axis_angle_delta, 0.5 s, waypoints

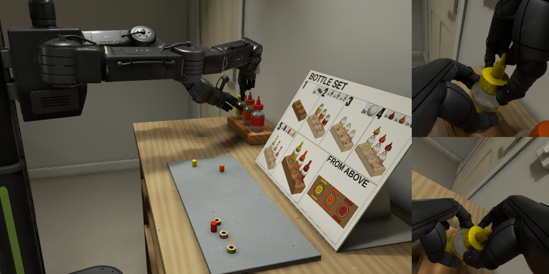R 691 -12 124, 0 0 -100, 50 86 0, 23, tips 12 15 104, 12 63 106, 5 37 63, -8 34 56, -18 33 50. L 689 -10 80, 75 -33 -57, -40 -92 0, 39, tips 14 -14 104, 20 -65 105, 6 -66 105, -9 -36 47, -18 -35 42. Base. Camera 3 -1088 406, 42 85 -33, 89 -45 0

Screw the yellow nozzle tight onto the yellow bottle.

right position: 0.0 0.0 0.0; rotation: 0.00 0.01 -1.00 24.8; gripper: 1.4; thumb: 0.0 0.7 0.0; index: 0.0 -0.3 0.0; middle: 0.0 0.0 0.0; ring: 0.0 0.0 0.0; little: 0.0 0.0 0.0
left position: 0.1 0.0 -0.1; rotation: 0.45 0.71 -0.54 0.9; gripper: 2.4; thumb: 0.3 -4.0 -1.6; index: -0.2 2.2 -0.5; middle: -0.1 2.1 -0.7; ring: 0.0 0.1 0.0; little: 0.0 0.0 0.0
base: 0.0 0.0 0.0
